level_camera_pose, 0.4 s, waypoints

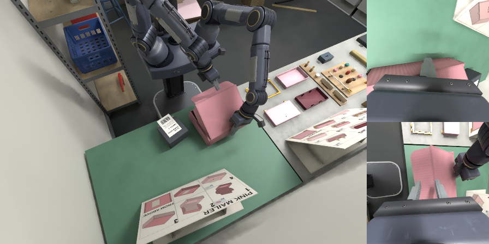R 128 719 558, 41 91 -7, 43 -26 -86, 36. L 221 875 378, -33 88 -35, -80 -45 -39, 0. Base. Camera 1754, -3 89 45, 100 3 0
R532680389541591493543474414036 L555719344467588465420455461000 B500500500

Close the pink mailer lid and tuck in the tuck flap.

R534679386542590492543472414053
